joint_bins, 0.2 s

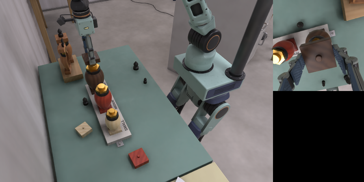R joints -8 25 -34 88 15 71 -28, 516 -143 1125, 0 1 -100, 0 -100 -1, 65. Torso joints 401. Base. Camera 633 652 1673, -28 -65 -70, -92 40 0

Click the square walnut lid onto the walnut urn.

126 131 125 134 132 121 125 99 128 128 128 128
